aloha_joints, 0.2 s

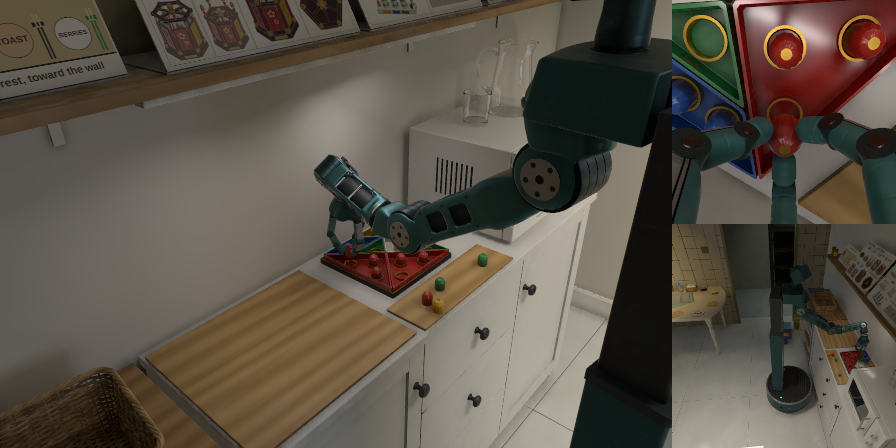R joints -2 48 58 -38 -91 -114, 641 -46 865, 0 0 -100, -34 94 0, 21, tips 0 -18 153, 17 10 152, -16 9 153. Torso joints 626. Base. Camera -306 685 1568, 71 -52 -47, -60 -80 -4
[-0.037, 0.834, 1.018, -0.656, -1.596, -1.986, 0.14, 0.000, -0.018, 0.153, 0.017, 0.010, 0.152, -0.016, 0.009, 0.153, 0.626, 0.000, 0.000, 0.000]

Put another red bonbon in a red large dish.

[-0.044, 0.827, 0.987, -0.663, -1.560, -1.961, 0.04, 0.000, -0.012, 0.150, 0.010, 0.006, 0.149, -0.007, 0.005, 0.149, 0.626, 0.000, 0.000, 0.000]
